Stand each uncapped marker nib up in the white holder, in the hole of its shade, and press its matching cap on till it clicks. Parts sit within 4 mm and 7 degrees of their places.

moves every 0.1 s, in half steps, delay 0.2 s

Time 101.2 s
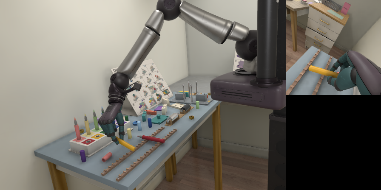C515 R461587437513598485444495417004t515533624i516560625m507544564r490541557l478540552e525473479

R479476532526500540500
R480476534525500539500r499501499
R480476534525498539500
R480478534525498539500
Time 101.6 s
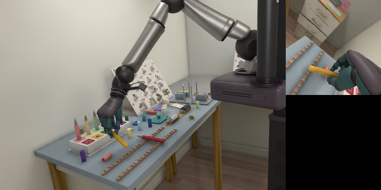C515 R456583443490599501446495416004t515533624i516560625m507545562r490542556l478541551e530467482

R480480534526498540500
R480480534526498540500
R478478535526500540500e520574624
R476476535525500539500e518582610
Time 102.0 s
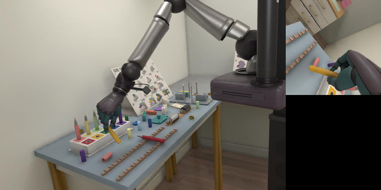C515 R452580449468593515448496415004t515533624i516560625m507545562r490542556l478541551e535467494

R476476535525500539500e516582594
R476476535526498540500
R476478535525498541500
R470486534524500540500t502511497r500501500
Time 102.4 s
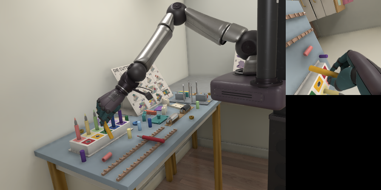C515 R447576456448581529449498414004t515533624i516560625m507545562r490542556l478541551e538480514

R466498532520500535500
R465508527517500527500
R469514522514500519500
R481512514509500513500
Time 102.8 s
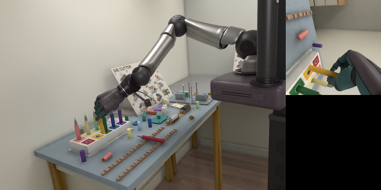C515 R441573462432562539450499414004t516533624i516560625m507545562r490543556l478541551e539492523

hold
hold
hold
hold
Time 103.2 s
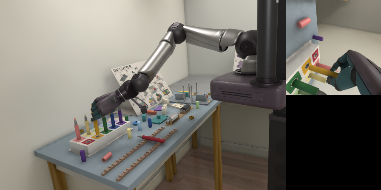C515 R436575465427553543450500414004t516533624i516560625m507545562r490543556l478541551e538499524

R503500500
R503504500497498500500e502516506
R501510502e503524510
R500512500e501526509
R502512499498500501500e498522504
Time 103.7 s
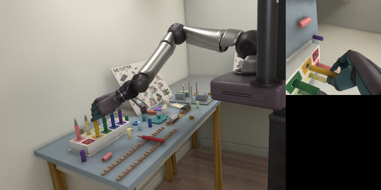C515 R436575465427553542450500413004t516533624i516560625m507545562r490543556l478541551e538500525

R502512499
R503512500
R503514500
R503512500
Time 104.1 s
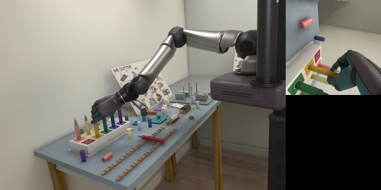C515 R436578465426553541450499413004t516533624i516560625m507545562r490543556l478541551e539504526

R503512500
R504512499
R504512499
R503512498
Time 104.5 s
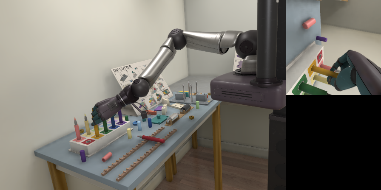C515 R436580466426553541450499413004t516533624i516560625m507545562r490543556l478541551e538506526

R502512499
R502514499
R503514500
R503514500
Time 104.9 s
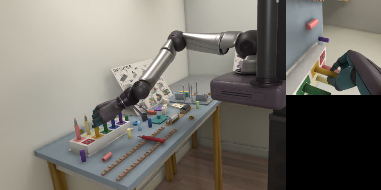C515 R436583465426553541450499413004t516533624i516560625m507545562r490543556l478541551e538509526

R503512500
R503512500
R502510499
R502508499
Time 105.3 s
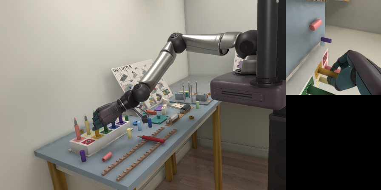C515 R436585465426553541450499413004t516533624i516560625m507545562r490543556l478541551e538511526

hold
hold
hold
R504496499t502508498i501492498
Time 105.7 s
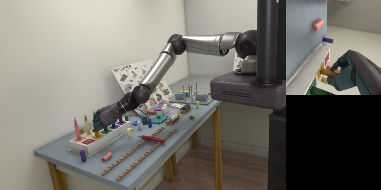C515 R436587465426553541450499413004t516533624i516560625m507545562r490543556l478541551e537512526

R503494500t501503499i500497499
R503494500t500499500i500501500
R506494498t500497500i500503500e501506502
R520490490t500495500i500505500
